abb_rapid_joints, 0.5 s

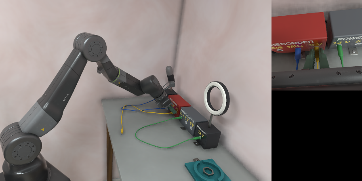R joints 15 48 74 -43 24 58, 731 -297 865, 52 -43 -74, -63 -77 0, 10. Torso joints 325. Base. Camera -182 -654 1373, 76 52 -39, 58 -81 6
MoveAbsJ [15.4,48.1,74.3,-42.6,23.8,58.3], vmax, fine, tool0;
g_MoveTo 10.3;
Set_torso [325.0];
Set_base [0.0,0.0,0.0];

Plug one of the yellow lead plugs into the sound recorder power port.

MoveAbsJ [15.4,48.0,74.3,-42.4,23.8,58.0], vmax, fine, tool0;
g_MoveTo 36.3;
Set_base [0.1,0.0,0.0];
